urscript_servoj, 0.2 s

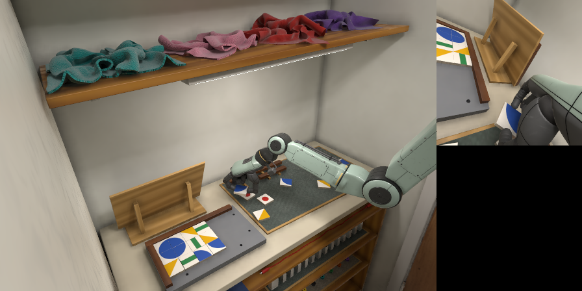R joints -25 19 86 16 -66 -24, 621 329 65, 6 5 -100, 68 73 8, 27, tips 22 25 129, 22 88 131, 8 53 77, -14 51 68. Torso joints 712. Camera -152 783 769, 79 -38 -48, -46 -89 -6
servoj([-0.4363, 0.3257, 1.5055, 0.2718, -1.1543, -0.4155])
rq_move(196)
set_thumb([0.022, 0.025, 0.129])
set_index([0.022, 0.088, 0.131])
set_middle([0.008, 0.053, 0.077])
set_ring([-0.014, 0.051, 0.068])
set_torso([0.712])

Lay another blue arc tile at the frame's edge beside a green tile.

servoj([-0.4632, 0.3660, 1.4277, 0.4463, -1.1631, -0.6508])
rq_move(229)
set_thumb([0.022, 0.032, 0.127])
set_index([0.023, 0.081, 0.129])
set_middle([0.008, 0.053, 0.076])
